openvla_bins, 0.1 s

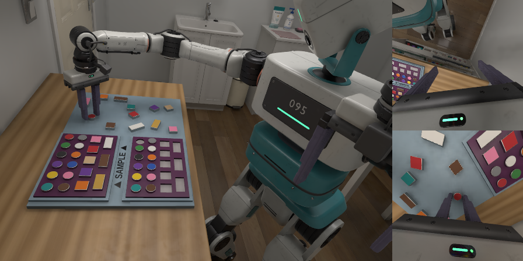R -366 -59 902, -15 80 58, -62 38 -69, 34. L 222 118 408, -15 80 58, 55 55 -62, 128. Base. Camera 562, 15 -80 -58

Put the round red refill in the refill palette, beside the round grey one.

128 128 128 128 128 128 33 128 128 128 128 128 128 255 128 128 128
